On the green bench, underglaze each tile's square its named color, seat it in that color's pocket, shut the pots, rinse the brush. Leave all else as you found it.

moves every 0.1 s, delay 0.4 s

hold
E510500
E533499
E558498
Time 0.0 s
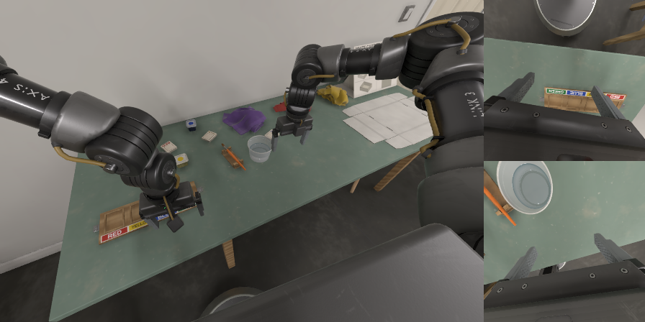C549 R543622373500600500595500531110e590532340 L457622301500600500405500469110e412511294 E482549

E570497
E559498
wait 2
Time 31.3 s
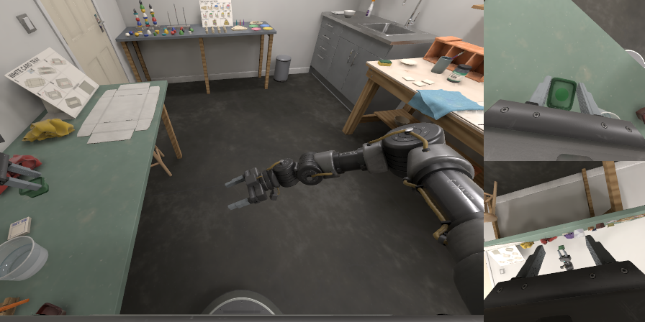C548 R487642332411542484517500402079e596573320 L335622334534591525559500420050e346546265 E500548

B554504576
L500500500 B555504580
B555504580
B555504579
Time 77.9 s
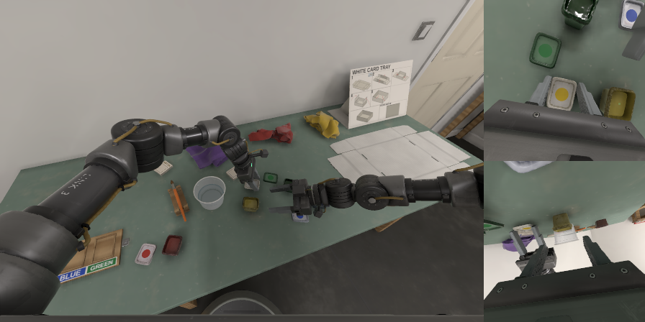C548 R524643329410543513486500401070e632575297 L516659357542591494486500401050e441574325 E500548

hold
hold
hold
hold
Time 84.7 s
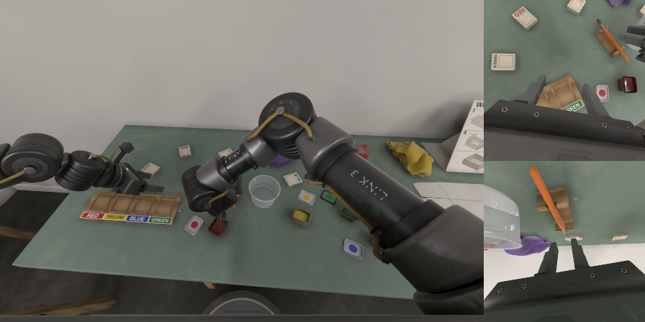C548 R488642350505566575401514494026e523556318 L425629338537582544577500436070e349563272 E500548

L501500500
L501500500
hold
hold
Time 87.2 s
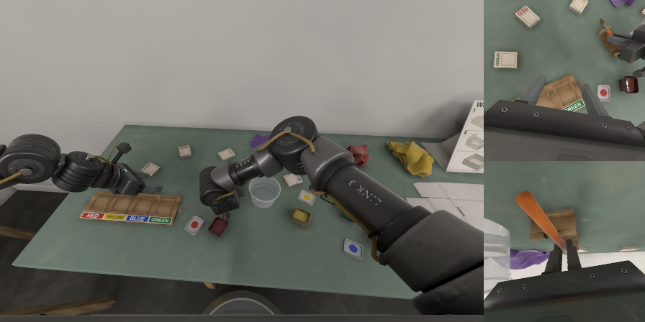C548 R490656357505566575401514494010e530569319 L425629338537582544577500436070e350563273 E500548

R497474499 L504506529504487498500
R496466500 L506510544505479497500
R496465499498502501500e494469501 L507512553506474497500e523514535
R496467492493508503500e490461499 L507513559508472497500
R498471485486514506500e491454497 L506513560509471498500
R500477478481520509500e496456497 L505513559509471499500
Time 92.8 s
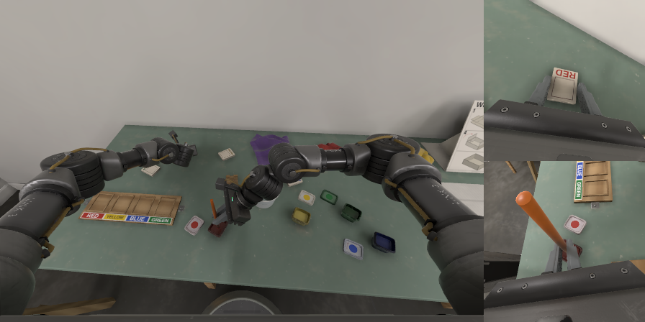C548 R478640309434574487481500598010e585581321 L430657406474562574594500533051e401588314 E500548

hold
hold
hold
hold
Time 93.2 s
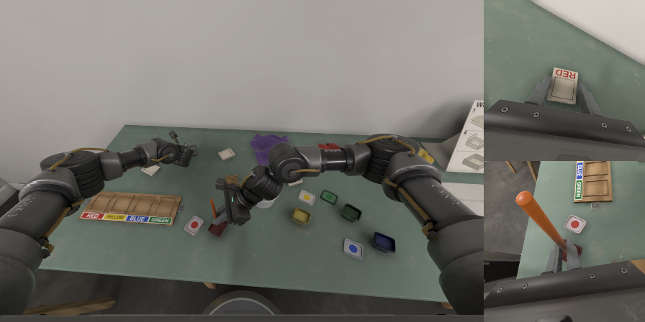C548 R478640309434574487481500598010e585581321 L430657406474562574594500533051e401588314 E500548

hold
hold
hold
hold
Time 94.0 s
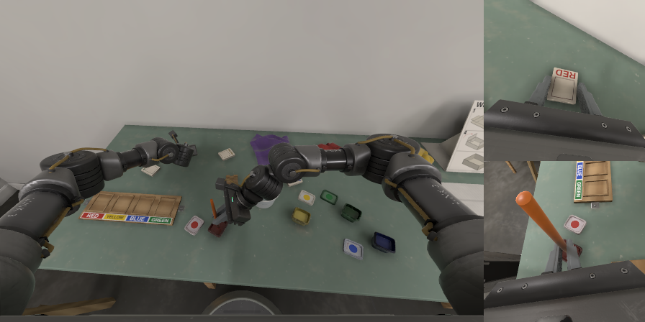C548 R478640309434574487481500598010e585581321 L430657406474562574594500533051e401588314 E500548

R500477500 L503476499500503500500
R500469501 L510473495500513500500
R500469504 L519480491500523500500
R502477519500501500500 L524490487500530500500
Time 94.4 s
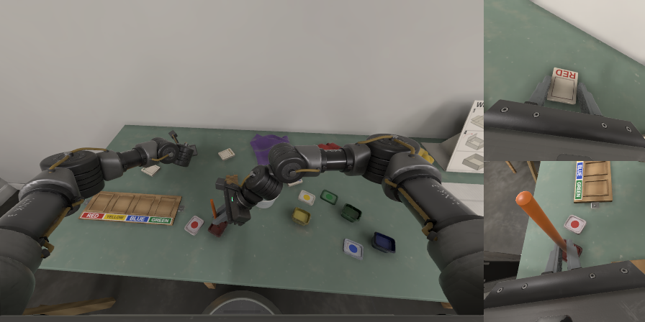C548 R478640309434574487481500598010e585580321 L430657406474562574594500533051e400587314 E500548

R504486536500504500500 L528498486500533500500
R506495550500506500500 L529502486500535500500
R507499558500507501500 L529502485500535500500
R507500561500507501500e501493501 L528501484500535499500
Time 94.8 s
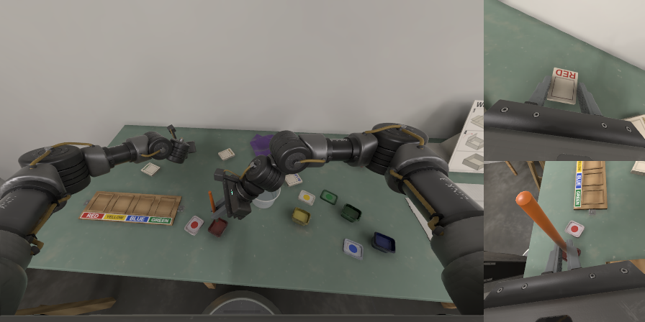C548 R478628311434574487481500598010e586572324 L435648404491562578599500512051e391580312 E500548

R507500562501507500500e495490503 L529501482500535499500
R507500561501507500500e491489504 L528501481500535500500
R507500562501507500500e488493503 L527501481500535500500
R508501560500507500500e483494504 L527502481500535500500
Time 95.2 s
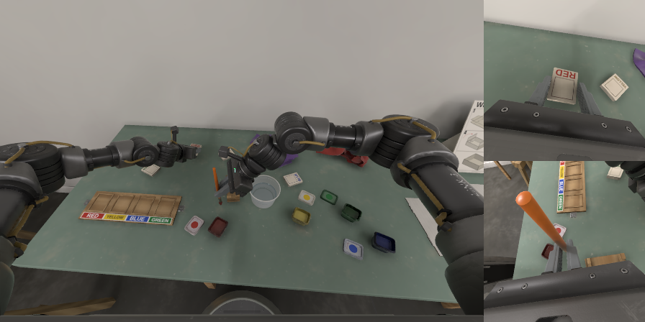C548 R481626332433574492489501599010e587569324 L447648398527562574594501465051e384576309 E500548

R507500558500507500500 L526502480500534500500
R506500551501507500500 L525501480500534500500
R504500538501505500500 L524501480499534500500
R503500521 L524501479499534500500
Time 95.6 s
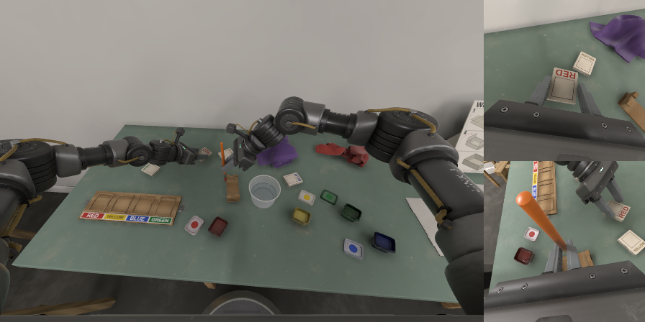C548 R483625357432574499498500600010e582565325 L458649391559562553567500425051e385574310 E500548

L523502479500533500500
L516509484500525499500
R498501499 L510517490500515499500
R490509500 L504519495499506500500
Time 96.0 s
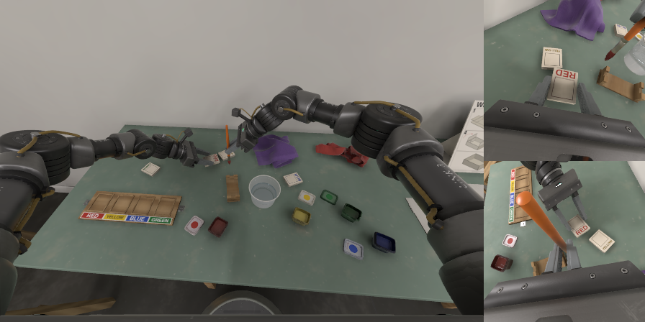C548 R486626375432574504506500600010e575563327 L468650382576562519524500403051e396572317 E500548

R482518501 L501516498
R478523501 L499509500500500500500
R479522501500501500500 L500503500
R486514500
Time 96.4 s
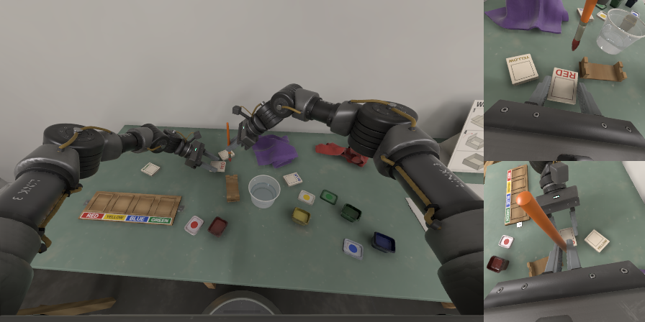C548 R485626376432574504506500600010e572564327 L474654377579561495494500400051e408576320 E500548

hold
hold
hold
hold
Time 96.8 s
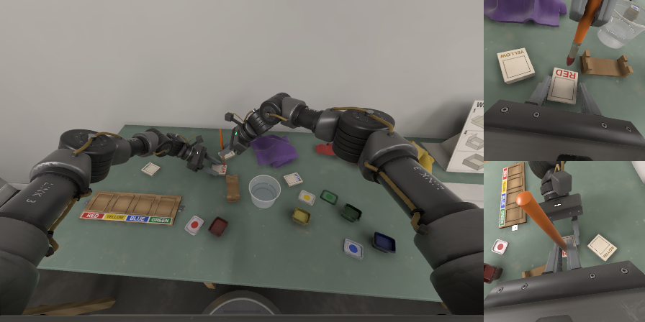C548 R477635377433574504506500600010e563569326 L474657377579562495493500400051e410578320 E500548

hold
hold
hold
hold
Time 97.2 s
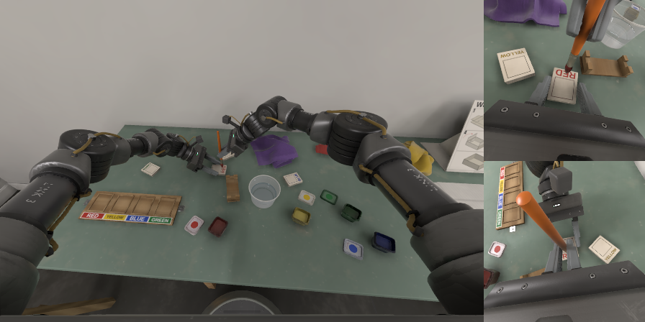C548 R477635377433574505507500600010e563569326 L474657377579562495494500400051e409578320 E500548

hold
hold
hold
hold
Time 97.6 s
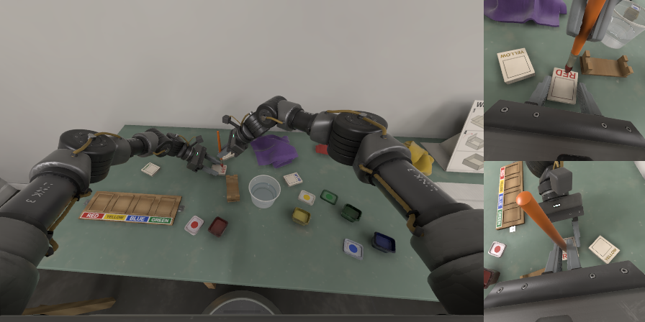C548 R477635377433574505507500600010e563569326 L474657377579562495494500400051e410578320 E500548

hold
hold
hold
hold
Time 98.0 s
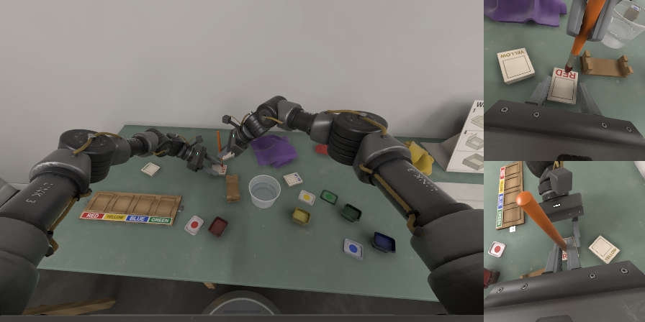C548 R477635377433574505507500600010e563569326 L474657377579562495494500400051e410578320 E500548

hold
hold
hold
hold
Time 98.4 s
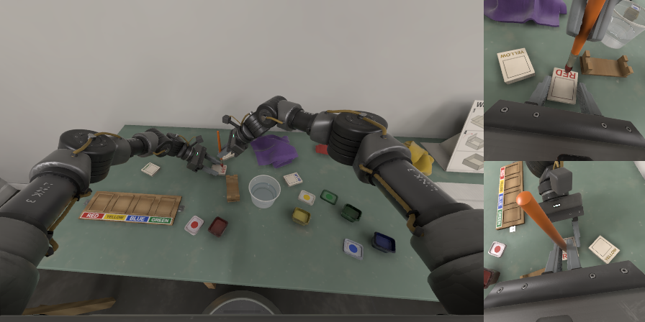C548 R477635377433574505507500600010e563569326 L474657377579562495494500400051e410578320 E500548

R489502505
R479505509500500499500
R474507511
R478507511
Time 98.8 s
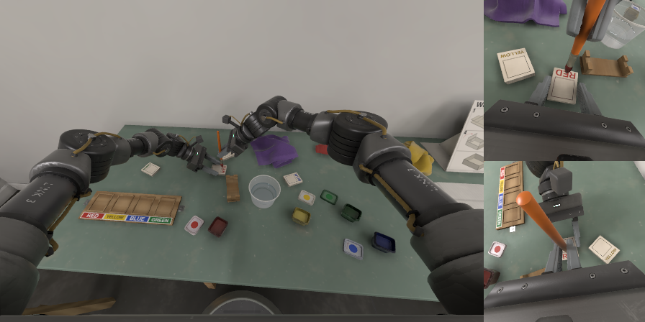C548 R477635377433574505507500600010e563569326 L474657377579562495494500400051e410578320 E500548

R488506507
R496506502
R501504493
R500502485
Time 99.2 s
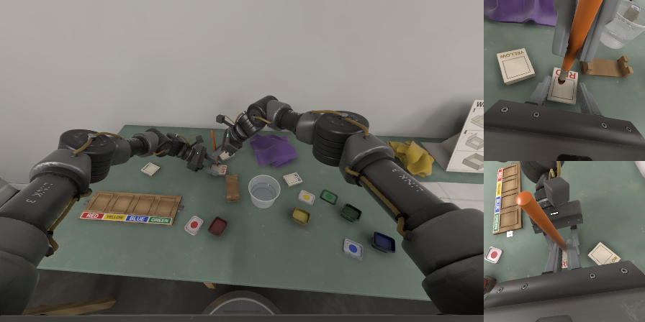C548 R469637380433574504506500600010e547569325 L474657377579561495493500400051e410578320 E500548

R499502478
R499502478
R500501485
R500501494
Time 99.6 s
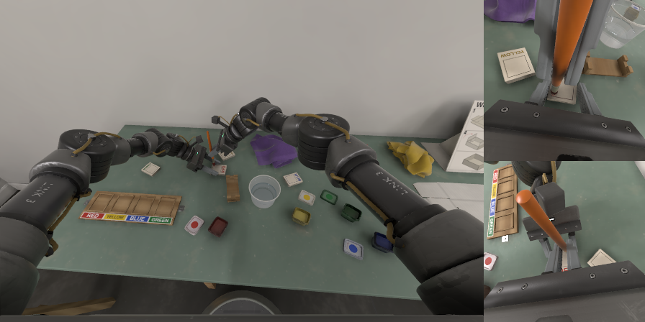C548 R467639380433574505507499600010e548570325 L474657377579562495494500400051e409578320 E500548

R500501505
R501502515
R502502522
R502502522
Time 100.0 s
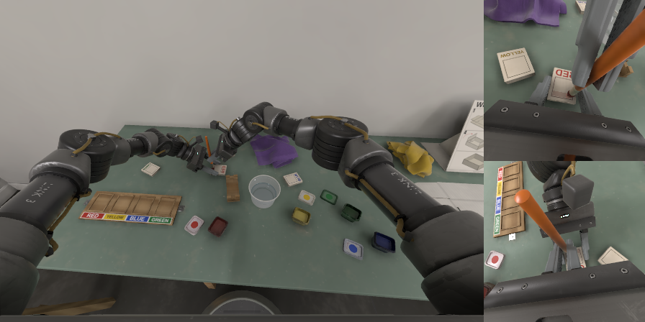C548 R466639373433574505507499600010e555572325 L474657377579562495494500400051e409578320 E500548

R501501515
R500502506
R500502494
R500502484
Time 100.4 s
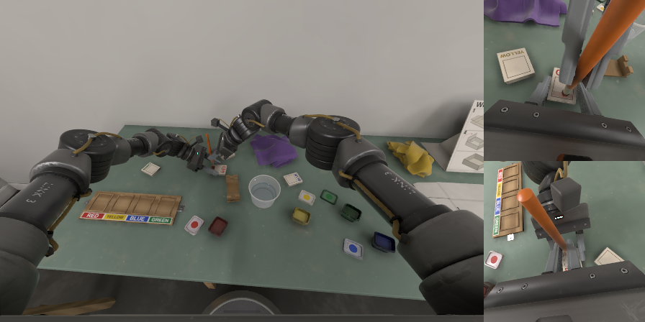C548 R467639379433574504506501600010e545570324 L474657377579562495494500400051e410578321 E500548

R500502478
R500501478
R503501485
R507501494 L500500500
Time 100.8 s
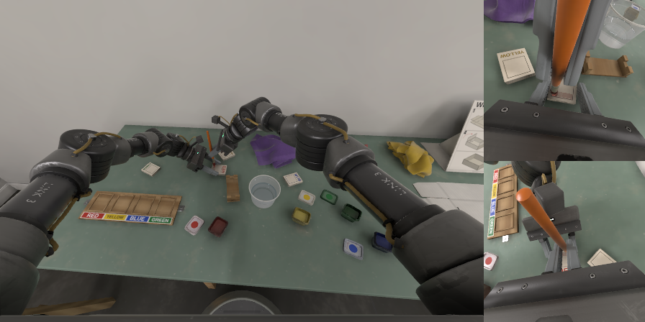C548 R467639380433574505507499600010e548571325 L474657377579562495493500400051e410578320 E500548

Re506497501
R504501500
hold
hold
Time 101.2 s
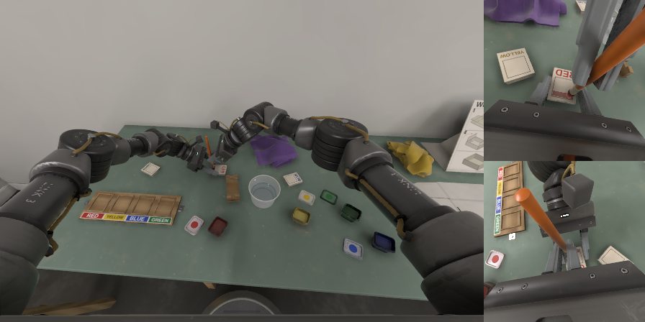C548 R467639373433574505507499600010e556573325 L474657377579562495493500400051e410578320 E500548

hold
R501501507
R501502515
R501502522
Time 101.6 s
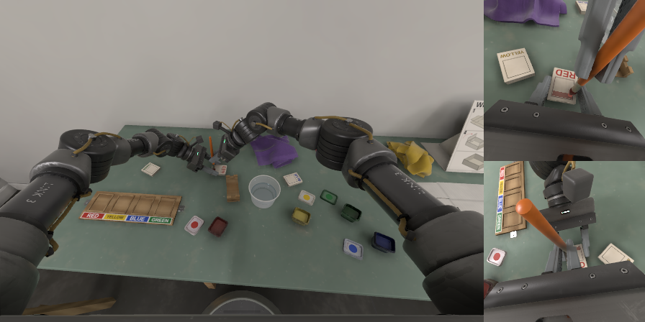C548 R469639373433574505507500600010e557572325 L474657377579562495494500400051e410578320 E500548

R501502521
R501502515
R501502506
R500502495
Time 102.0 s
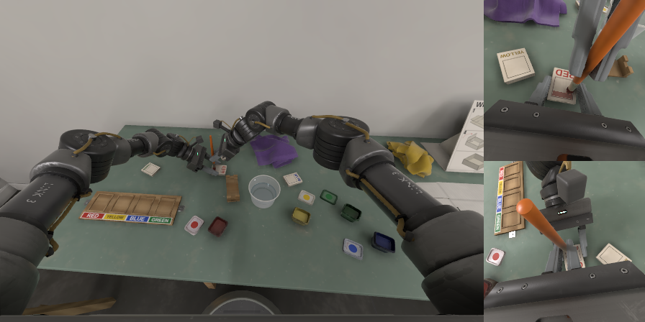C548 R469639377433574504506501600010e551571325 L474658377578562495494500400051e409578321 E500548

R500502485
R499502478
R499502477
R499502485
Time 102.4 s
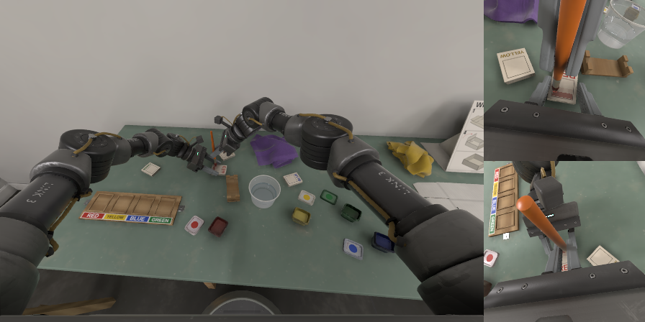C548 R469639381433574504507500600010e548570325 L474658377579562495494500400051e410578321 E500548

hold
R500502506
R500502515
R501502522
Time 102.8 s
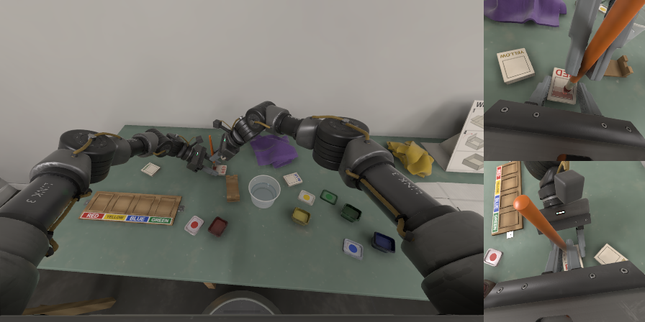C548 R469639374433574506507499600010e557573325 L474657377579561495493500400051e409578320 E500548

R502502522
R505502514
R508502503
R507502493
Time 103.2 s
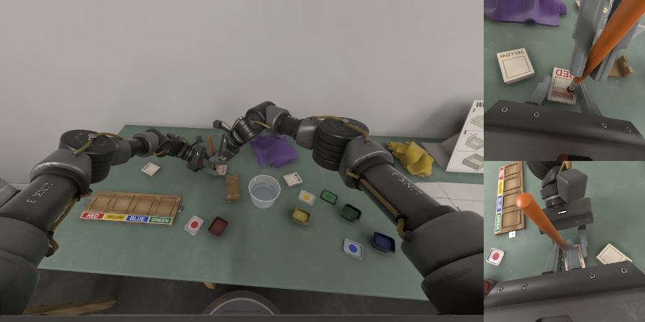C548 R469639377433574504506501600010e551571325 L474658377579562495494500400051e410578321 E500548

R504502485
R501502479
R499502478
R498502485
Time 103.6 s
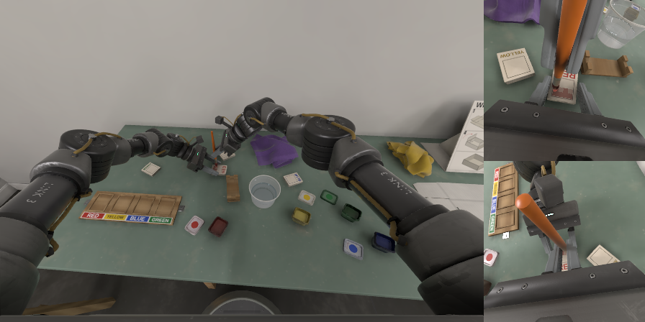C548 R471639381433574505507500600010e551571325 L474657377579562495493500400051e410578320 E500548

R499502494
R500502506
R501502515
R501502522
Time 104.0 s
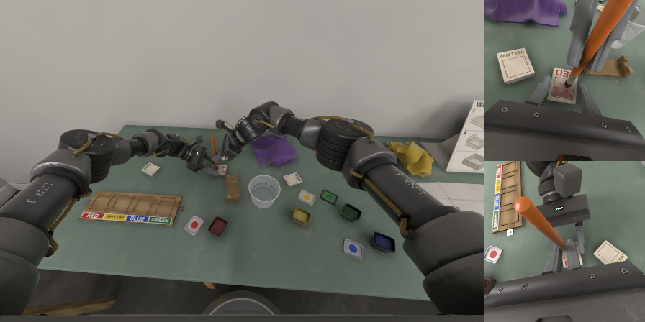C548 R471639374433574506507499600010e560574325 L474657377579562495494500400051e410578320 E500548

R501502522
R501502516
R501502506
R500502494
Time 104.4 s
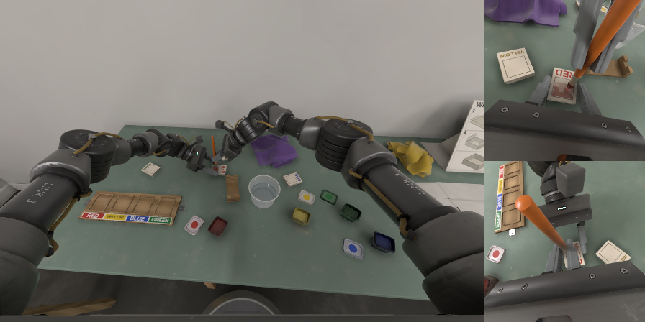C548 R471639377433574504506501600010e553572325 L474657377579562495494500400051e410578321 E500548

R500502485
R499502478
R500502477
R503501485
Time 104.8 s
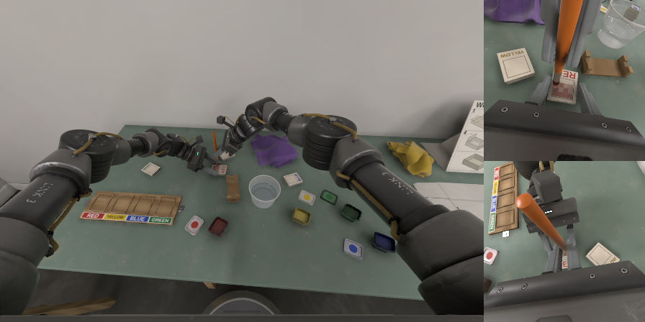C548 R471639381433574504507500600010e550571325 L474657377579562495494500400051e410578320 E500548

R507501495
R507501507
R505502515
R503502521
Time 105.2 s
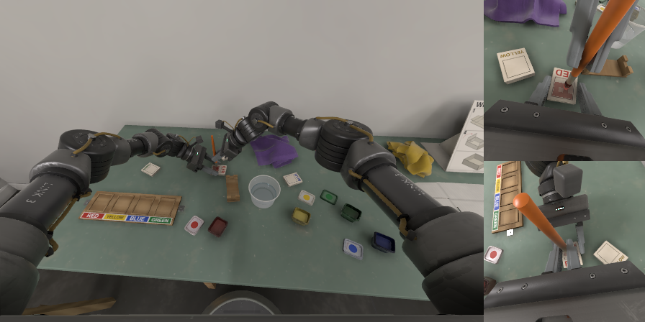C548 R471639374433574505507499600010e560574325 L474657377579562495493500400051e410578320 E500548

R501502521
R501502515
R501502506
R500502494
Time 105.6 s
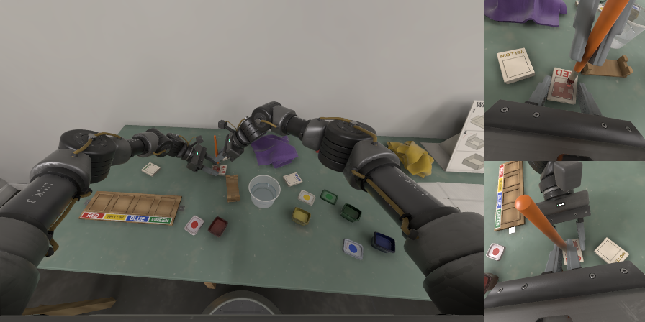C548 R473639376433574504506501600010e556573325 L474657377579562495494500400051e410578321 E500548

R499502485
R499502478e527506502
R499501478
R499501485
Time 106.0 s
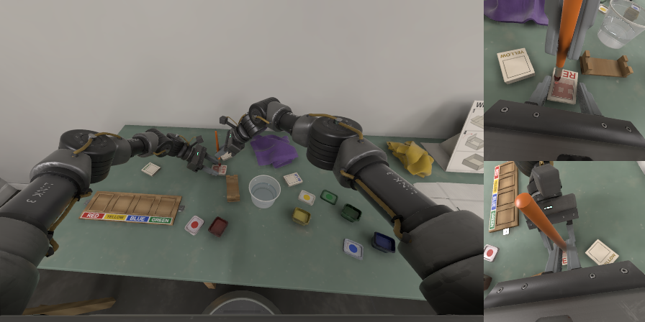C548 R474639381433574504507500600010e553572325 L474657377579562495494500400051e410578321 E500548

R499501494
R500501507
R501502516
R501502522
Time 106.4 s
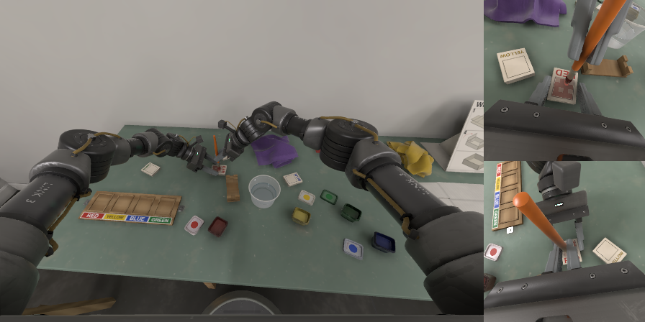C548 R473639373433574505507499600010e562574326 L474657377579562495494500400051e409578320 E500548

R501502521
R501501515
hold
R501496501
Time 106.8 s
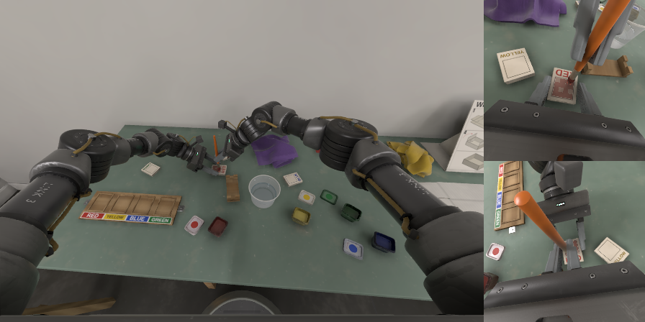C548 R473639377433574503506501600010e556572326 L474657377579562495494500400051e410578321 E500548

R501491496
R507488490
R512489486
R511493490
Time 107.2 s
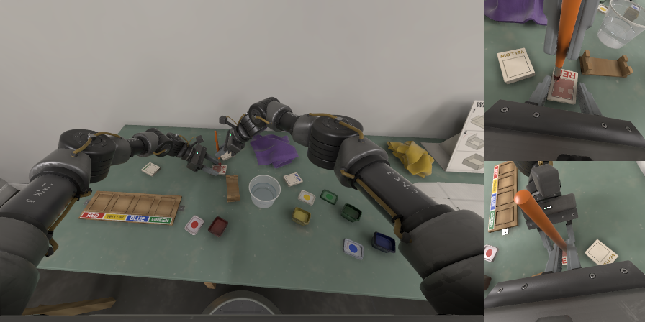C548 R474639381433574504507500600010e552571325 L474657377579562495494500400051e410578320 E500548

R505497495
hold
hold
R499500500
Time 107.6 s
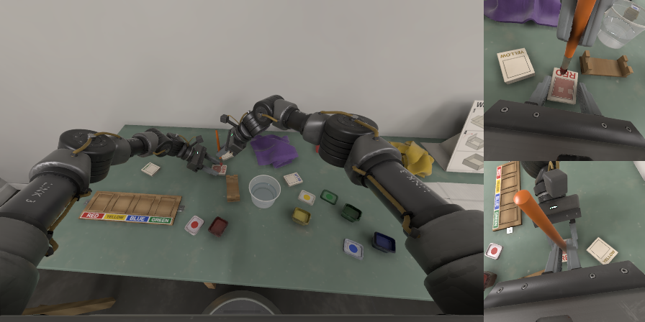C548 R477635377433574505507500600010e563570326 L474657377579562495494500400051e409578320 E500548

hold
hold
R485506507500500501500
R472512512
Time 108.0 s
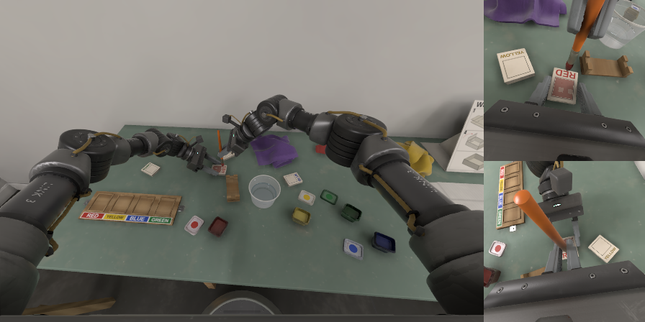C548 R477635376433574505507500600010e563570326 L474657377579561495493500400051e410578320 E500548

R475510509
R488504505501500500500
R499503502
R502505499
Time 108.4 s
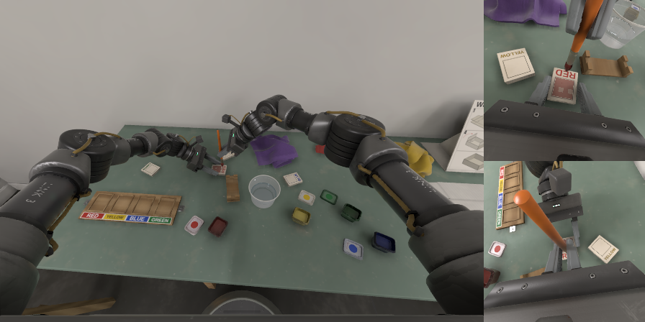C548 R473636378432574504507501600010e553571325 L474657377579562495494500400051e409578320 E500548

R501505492
R499502486
R499502481
R499502481
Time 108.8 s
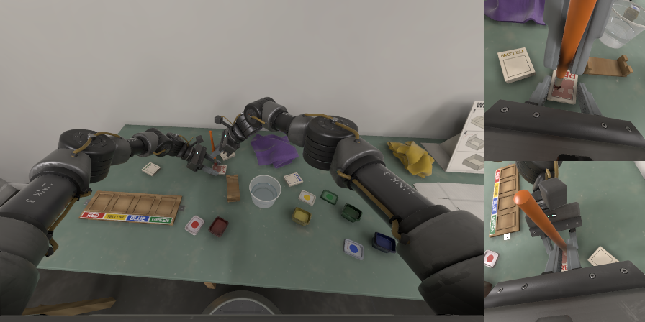C548 R469639380432574504506500600010e548572324 L474657377579562495494500400051e409578320 E500548

R500502487
hold
R500500506
R500501514
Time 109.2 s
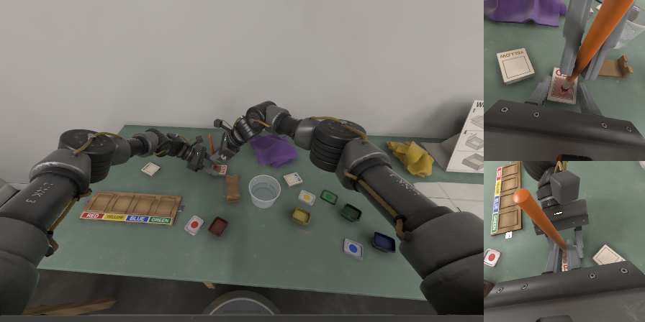C548 R469639375432573505507499600010e557574325 L474657377579561495493500400051e410578320 E500548

R501501519
R501501518
R501501512
R500500506
